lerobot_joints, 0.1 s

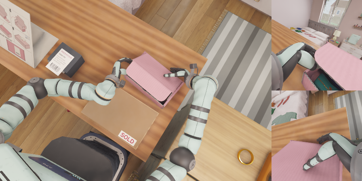R joints 58 34 -17 58 106 -96 92, 631 -172 97, -21 89 -40, 69 -16 -71, 81, tips 14 -11 103, 18 89 104, 4 89 105. L joints 54 23 -56 101 18 -96 173, 582 -9 104, 66 -58 -48, -66 -75 -1, 21, tips 13 -23 104, 18 -57 105, 3 -56 105. Torso joints 261. Base. Camera 274 -161 976, 23 9 -97, 45 -89 2
{"right_j1.pos": 57.8, "right_j2.pos": 34.4, "right_j3.pos": -17.0, "right_j4.pos": 58.0, "right_j5.pos": 105.9, "right_j6.pos": -95.7, "right_j7.pos": 92.0, "right_grip.pos": 100, "right_thumb_x.pos": 13.8, "right_thumb_y.pos": -11.5, "right_thumb_z.pos": 103.0, "right_index_x.pos": 17.8, "right_index_y.pos": 88.7, "right_index_z.pos": 104.3, "right_middle_x.pos": 3.5, "right_middle_y.pos": 89.3, "right_middle_z.pos": 105.2, "left_j1.pos": 54.3, "left_j2.pos": 22.5, "left_j3.pos": -55.6, "left_j4.pos": 100.7, "left_j5.pos": 17.8, "left_j6.pos": -96.5, "left_j7.pos": 172.7, "left_grip.pos": 26, "left_thumb_x.pos": 13.4, "left_thumb_y.pos": -23.0, "left_thumb_z.pos": 104.0, "left_index_x.pos": 17.8, "left_index_y.pos": -57.5, "left_index_z.pos": 105.0, "left_middle_x.pos": 3.1, "left_middle_y.pos": -56.0, "left_middle_z.pos": 104.8, "t1.pos": 260.5, "forward.pos": 0.0, "left.pos": 0.0, "turn_left.pos": 0.0}

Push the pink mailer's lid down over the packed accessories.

{"right_j1.pos": 57.6, "right_j2.pos": 34.4, "right_j3.pos": -17.0, "right_j4.pos": 58.4, "right_j5.pos": 105.6, "right_j6.pos": -95.4, "right_j7.pos": 92.0, "right_grip.pos": 100, "right_thumb_x.pos": 10.8, "right_thumb_y.pos": -7.5, "right_thumb_z.pos": 104.0, "right_index_x.pos": 17.7, "right_index_y.pos": 88.9, "right_index_z.pos": 104.3, "right_middle_x.pos": 3.6, "right_middle_y.pos": 88.7, "right_middle_z.pos": 105.2, "left_j1.pos": 54.2, "left_j2.pos": 22.6, "left_j3.pos": -55.5, "left_j4.pos": 101.0, "left_j5.pos": 17.9, "left_j6.pos": -96.7, "left_j7.pos": 172.6, "left_grip.pos": 28, "left_thumb_x.pos": 12.7, "left_thumb_y.pos": -22.3, "left_thumb_z.pos": 103.8, "left_index_x.pos": 17.9, "left_index_y.pos": -57.8, "left_index_z.pos": 104.9, "left_middle_x.pos": 3.0, "left_middle_y.pos": -55.9, "left_middle_z.pos": 104.9, "t1.pos": 260.4, "forward.pos": -0.2, "left.pos": 0.1, "turn_left.pos": 0.0}
